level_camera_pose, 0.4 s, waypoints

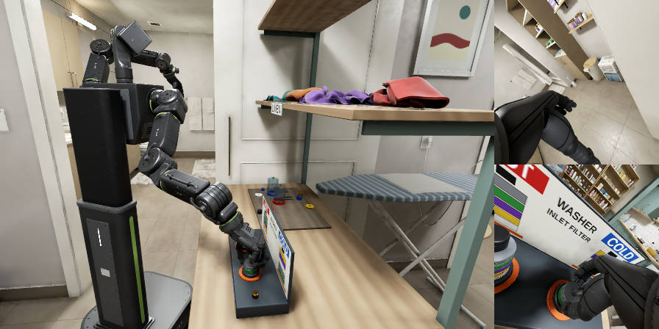R 22 421 542, 0 100 0, 98 0 -17, 32, tips 13 15 104, 20 59 105, 5 60 105, -8 36 47, -18 35 43. L -406 0 1449, 0 100 0, -31 0 -95, 81, tips 13 10 103, 18 -89 104, 3 -90 105, -11 -90 102, -24 -88 86. Base. Camera 493, 1 27 96, 100 -2 0
R506605385500600500598500483032t500500500i500500500m500500500r500500500l500500500 L398500612500600500469500405081t500500500i500500500m500500500r500500500l500500500 B500500500

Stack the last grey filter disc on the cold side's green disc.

R505596388500600500600500490050t500490500i500513500m500512500r500499501l500499501
